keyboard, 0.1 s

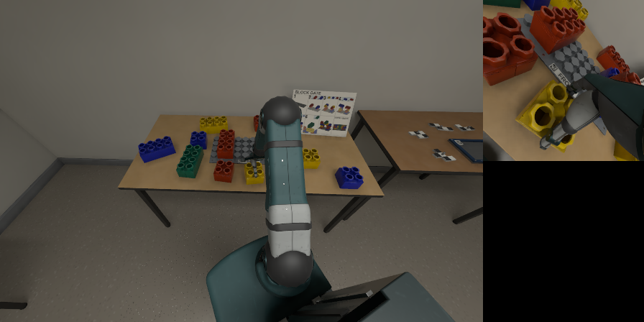R 72 785 628, 5 97 -22, -10 23 97, 96, tips 15 -13 123, 21 106 124, 4 106 125. Base. Camera 856, 0 75 66, 100 0 0

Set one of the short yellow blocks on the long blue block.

-
